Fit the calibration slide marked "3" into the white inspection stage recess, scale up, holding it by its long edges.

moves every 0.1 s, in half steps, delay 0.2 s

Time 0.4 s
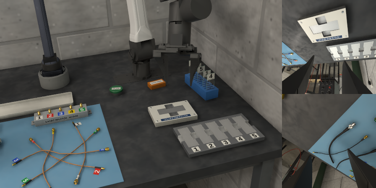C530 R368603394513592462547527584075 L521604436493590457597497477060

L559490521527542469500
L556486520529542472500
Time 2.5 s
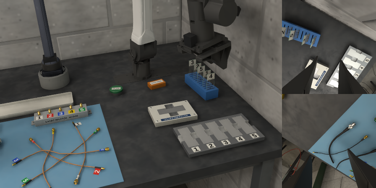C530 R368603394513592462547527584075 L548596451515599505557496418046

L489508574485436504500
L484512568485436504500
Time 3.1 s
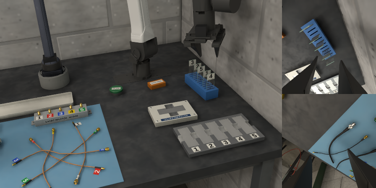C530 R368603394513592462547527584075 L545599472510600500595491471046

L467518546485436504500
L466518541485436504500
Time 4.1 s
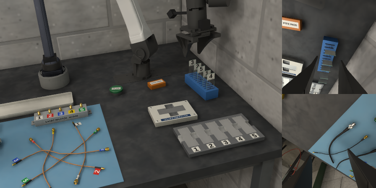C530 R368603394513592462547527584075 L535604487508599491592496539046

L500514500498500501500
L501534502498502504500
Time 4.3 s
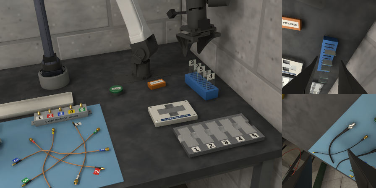C530 R368603394513592462547527584075 L535604487509599491592496539046

L501552502499502506500
L501560502500500503496
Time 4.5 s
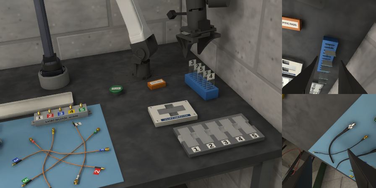C530 R368603394513592462547527584075 L535606487508599490592496539046

L500556500
L500546500
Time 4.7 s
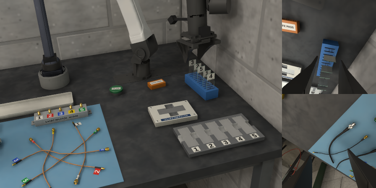C530 R368603394513592462547527584075 L535611487506599490592498538044

L500530500
hold
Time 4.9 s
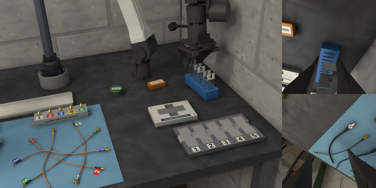C530 R368603394513592462547527584075 L535616487507599490592498539042

hold
hold
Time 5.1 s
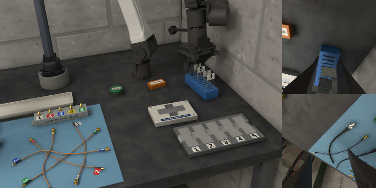C530 R368603394513592462547527584075 L536618487507599490592498539042

L500506500500500503497
L501508502500500503496
L501508502
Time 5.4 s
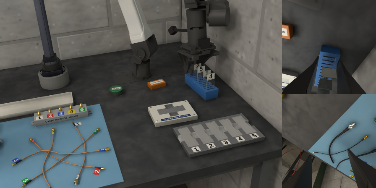C530 R368603394513592462547527584075 L536618487507599490592498539042

L502504499500500500497
hold
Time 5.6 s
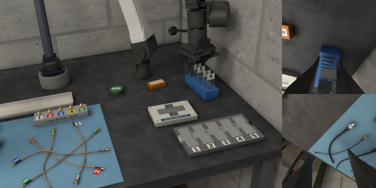C530 R368603394513592462547527584075 L536619487506599490592499539038

L500502500498500501497
hold
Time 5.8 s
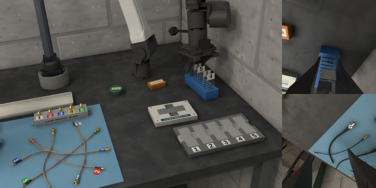C530 R368603394513592462547527584075 L536619487506599490592498538035

L500502500500500500497
hold
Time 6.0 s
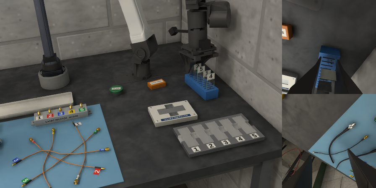C530 R368603394513592462547527584075 L536619487506599490592499539032

L501502502500500500497
hold
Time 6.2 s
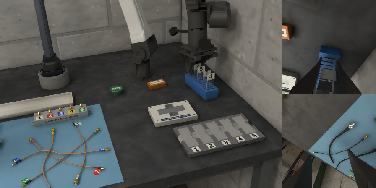C530 R368603394513592462547527584075 L536619487506599490592499538029

L500502500500500500497
hold
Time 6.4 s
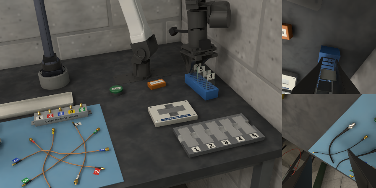C530 R368603394513592462547527584075 L536619487506599490592499538026

hold
L500502500500500500496
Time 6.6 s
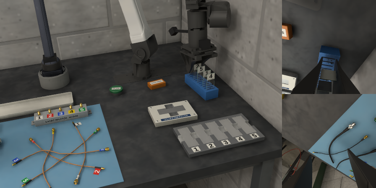C530 R368603394513592462547527584075 L536619487505599490592499538025

L500502500500500500509
hold
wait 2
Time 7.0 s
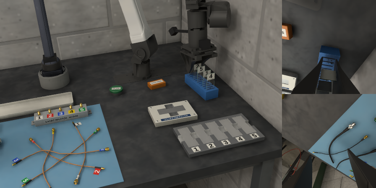C530 R368603394513592462547527584075 L536619487506599490592499538025

hold
L500498497500500500509
L499492496
L501484494
L502476496
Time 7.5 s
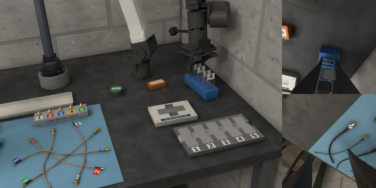C530 R368603394513592462547527584075 L536619487505599490592499538026

L502468496
L500462497
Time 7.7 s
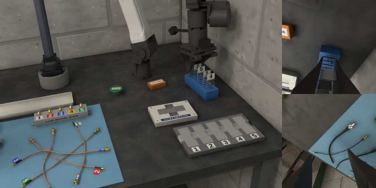C530 R368603394513592462547527584075 L535618487505599490592499538026

L502452499
L499442496499502498500
